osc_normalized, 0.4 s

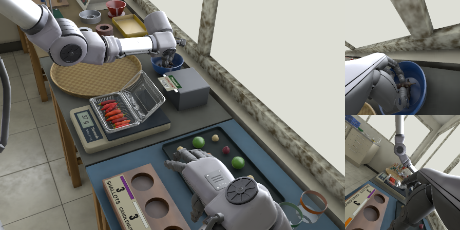R 351 -156 887, 0 50 -86, 0 86 50, 96, tips 15 -12 123, 26 105 124, 5 106 125, -16 106 122, -40 102 103. L 621 428 773, 0 0 -100, -66 -75 0, 3, tips 15 -33 108, 22 -57 110, 5 -44 64, -12 -42 57, -27 -39 53. Base. Camera 108 -492 1432, 39 65 -65, 88 -47 6

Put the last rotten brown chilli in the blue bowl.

[0.000, 0.000, 0.000, 0.000, 0.000, 0.000, -1.00, 0.000, 0.000, 0.000, 0.000, 0.000, 0.000, 0.000, 0.000, 0.000, 0.000, 0.000, 0.000, 0.000, 0.000, 0.000, -0.004, 0.004, -0.005, 0.005, 0.009, 0.004, 0.80, -0.001, 0.036, 0.002, 0.001, -0.043, 0.003, 0.000, 0.006, 0.019, -0.001, 0.001, 0.009, 0.001, -0.003, 0.016, 0.000, 0.000, 0.000]
